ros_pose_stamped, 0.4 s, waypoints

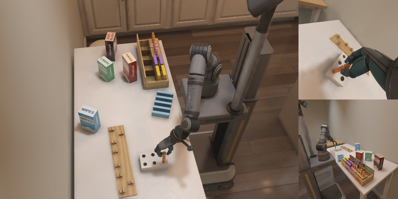R 355 385 114, 0 0 -100, 100 2 0, 20, tips 12 23 105, 18 57 105, 4 55 105. Base. Camera 534 1112 1373, -9 -64 -76, -99 14 1
pose: {position: {x: 0.3549, y: 0.3854, z: 0.1139}, orientation: {x: -0.699, y: -0.715, z: -0.001, w: 0.001}}
gripper: {position: 0.0202}
thumb: {thumb_x: 0.0124, thumb_y: 0.0232, thumb_z: 0.1045}
index: {index_x: 0.0176, index_y: 0.0566, index_z: 0.1051}
middle: {middle_x: 0.0037, middle_y: 0.0553, middle_z: 0.1053}
base: {forward: 0.0000, left: 0.0000, turn_left: 0.000}

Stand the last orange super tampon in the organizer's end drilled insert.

gripper: {position: 0.0081}
thumb: {thumb_x: 0.0125, thumb_y: 0.0298, thumb_z: 0.1045}
index: {index_x: 0.0176, index_y: 0.0501, index_z: 0.1052}
middle: {middle_x: 0.0037, middle_y: 0.0477, middle_z: 0.1054}
base: {forward: 0.0001, left: -0.0001, turn_left: 0.000}
